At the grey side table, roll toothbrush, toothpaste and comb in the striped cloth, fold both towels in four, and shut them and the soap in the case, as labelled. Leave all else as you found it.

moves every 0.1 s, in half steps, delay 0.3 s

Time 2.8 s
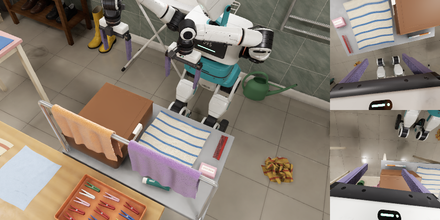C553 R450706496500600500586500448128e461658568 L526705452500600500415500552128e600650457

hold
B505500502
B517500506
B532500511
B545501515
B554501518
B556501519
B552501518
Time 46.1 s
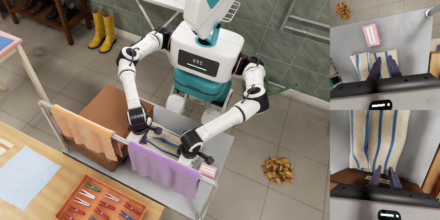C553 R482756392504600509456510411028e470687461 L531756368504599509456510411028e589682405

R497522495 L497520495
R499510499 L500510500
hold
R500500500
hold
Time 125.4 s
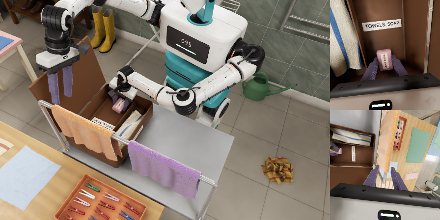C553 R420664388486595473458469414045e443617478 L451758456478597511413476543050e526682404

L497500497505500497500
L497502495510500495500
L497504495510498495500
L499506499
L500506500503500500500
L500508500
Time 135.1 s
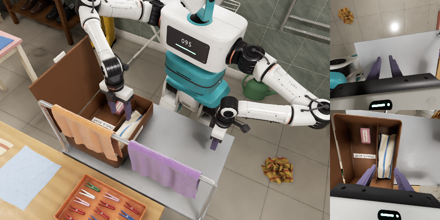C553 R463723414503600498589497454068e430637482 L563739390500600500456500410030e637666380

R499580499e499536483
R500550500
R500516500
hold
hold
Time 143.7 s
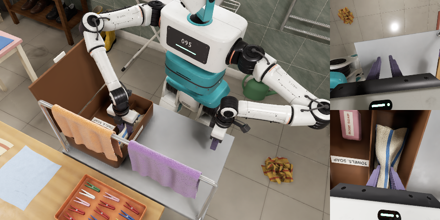C553 R463758414503600497590496456034e432650472 L563739390500600500456500410030e637666380

hold
R502508504500500500506
hold
hold
hold
R502496504504500501500
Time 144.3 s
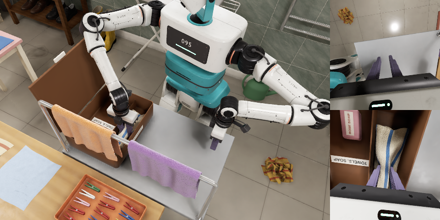C553 R463759414503600497590496456034e432650472 L563739390500600500456500410030e637666380

R500482506
R501470501
R501462499500500500506
R501460499
R503464500
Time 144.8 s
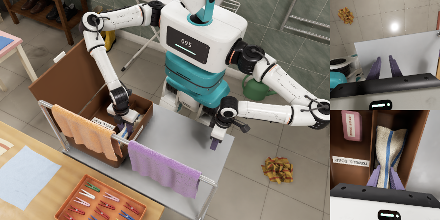C553 R463756415502600499590497456033e432648472 L563739390500600500456500410030e637666380

R503478500
R500492500
hold
hold
hold
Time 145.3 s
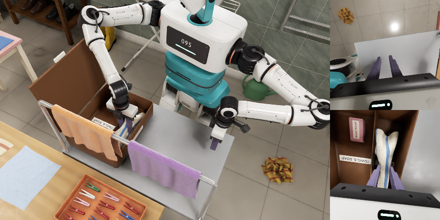C553 R464748415502600499590497456033e432644474 L563739390500600500456500410030e637666380

hold
hold
hold
hold
hold
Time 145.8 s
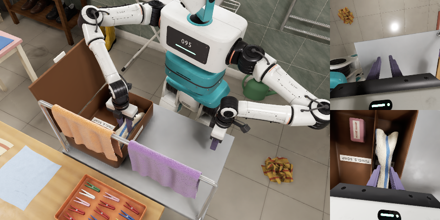C553 R464748415502600499590497456033e432644474 L563739390500600500456500410030e637666380

hold
hold
hold
hold
hold
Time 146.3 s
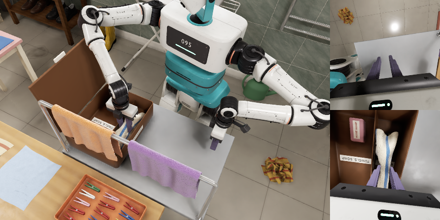C553 R464748415502600499590497456033e432644474 L563739390500600500456500410030e637666380

hold
Re488530508
Re478554515
Re480560517
R500500500e485558514
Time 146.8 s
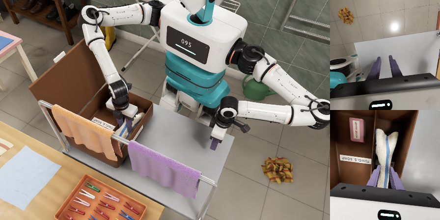C553 R464748415502600499590497456033e431647475 L563739390500600500456500410030e637666380

Re488560513
Re492558512 Le500502500
R500488500e494544513
R505460507503500500500
R494500500500500500500
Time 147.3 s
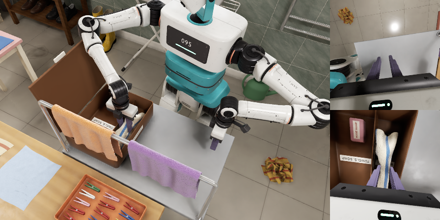C553 R464748415502600499590498456033e427662479 L563739390500600500456500410030e637666380

R496498499
L497496500
hold
hold
R497500500500500500500
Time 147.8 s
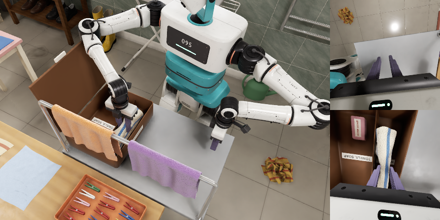C553 R463745413501600498590498456033e427662479 L563739390500600500456500410030e637666380

Re500490497
Re503484497
Re501480499
hold
hold
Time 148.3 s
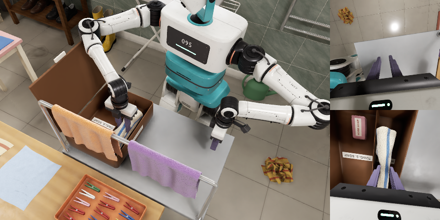C553 R462745413501600498590498456033e427660479 L563739390500600500456500410030e637666380

hold
hold
hold
hold
hold
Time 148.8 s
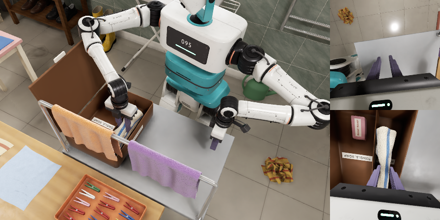C553 R462745413501600497590498456033e427659479 L563739390500600500456500410030e637666380

hold
hold
hold
hold
Re504478496
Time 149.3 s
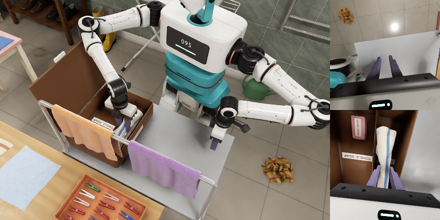C553 R462745413501600497590498456033e427659479 L563739390500600500456500410030e637666380

Re509458490
Re513446488
Re518442486
Re522444485
R500498500e525446484
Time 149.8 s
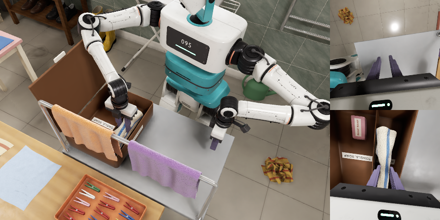C553 R462745413501600497590498456033e429651477 L563739390500600500456500410030e637666380

Re522456487
hold
hold
hold
R500494500
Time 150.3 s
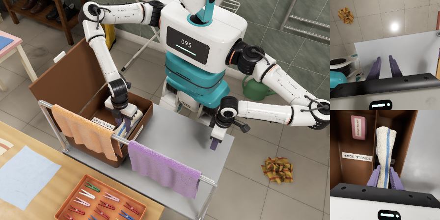C553 R462745413501600497590498456033e434640473 L563739390500600500456500410030e637666380

R501464501
R503432503501500501500
R506416503
R506416503503500500500
R504416504e509460516
R504422504503500500500e512462513
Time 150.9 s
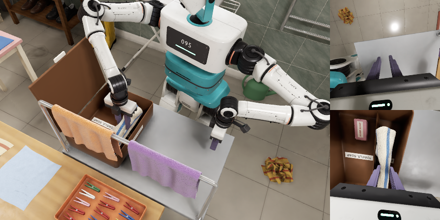C553 R463735413500600498590499456033e434634477 L563739390500600500456500410030e637666380

R504452501
R501486501503500500500
hold
hold
hold
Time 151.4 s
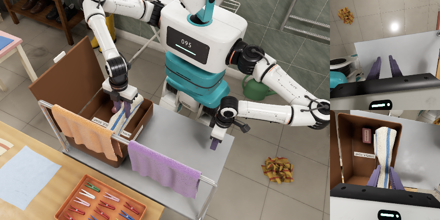C553 R464718414500600500590500456033e436627480 L563739390500600500456500410030e637666380

hold
hold
hold
hold
B499500502
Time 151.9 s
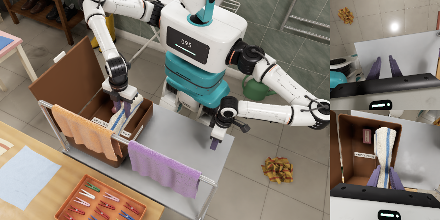C553 R464718414500600500590500456033e436627480 L563739390500600500456500410030e637666380

B499500505
R500498500 B498500508
B498500510
B497500512
B497500514
B496500515
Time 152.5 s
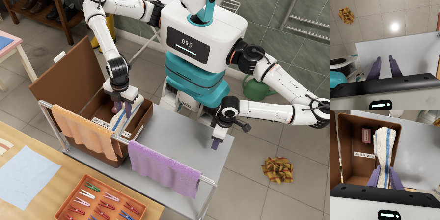C553 R466718413500600500590500457033e437627478 L565739391500600500457500410030e640666383

B496500516
B496500516
B496500517
B496500516
B497500516
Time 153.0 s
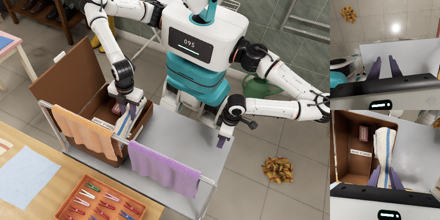C553 R471718410500600500593500462033e439627473 L572739393500600500462500407030e647666390

B497500515
B497500513
B497500511
B498500509
B499500507
